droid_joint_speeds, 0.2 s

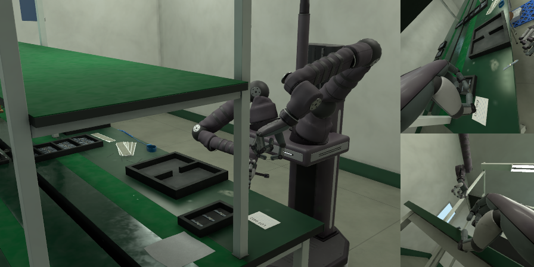R joints 53 107 39 132 -76 -55 -78, 455 157 5, 72 64 -26, 13 24 96, 11, tips 16 22 122, 16 62 123, 7 35 80, -9 33 70, -22 32 63. L joints 68 25 66 100 -13 45 -62, 575 367 180, 10 4 -99, -60 80 -3, 3, tips 17 -28 121, 17 -55 123, 7 -37 68, -9 -35 59, -22 -35 53. Torso joints 439. Camera 1544 1262 671, -58 -76 -29, -79 61 -2

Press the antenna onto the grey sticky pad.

[-0.30, 0.29, -0.10, -0.39, -0.29, -0.70, 0.20, 0.90, 0.000, 0.000, 0.000, 0.000, 0.000, 0.000, 0.000, 0.000, 0.000, 0.000, 0.000, 0.000, 0.000, 0.000, 0.000, -0.02, 0.05, 0.04, -0.03, -0.03, 0.12, -0.12, 1.00, 0.000, 0.000, 0.000, 0.000, 0.000, 0.000, 0.000, 0.000, 0.000, 0.000, 0.000, 0.000, 0.000, 0.000, 0.000, 0.002]
